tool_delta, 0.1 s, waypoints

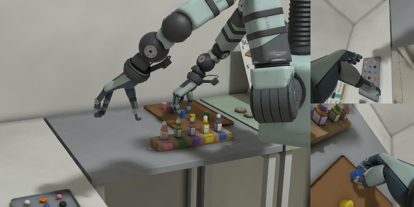R 105 583 1845, 1 100 1, -94 1 -35, 13, tips 13 26 104, 21 53 105, 5 51 105, -8 34 51. L -86 391 1210, 0 100 0, 92 0 -38, 81, tips 13 10 103, 18 -89 104, 3 -89 105, -11 -90 102. Base. Camera 1444, 0 29 96, 100 0 0

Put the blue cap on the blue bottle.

R501500492500500500487t500515495i498492498m499492496r500500498 L499500500500500500500 B500500501
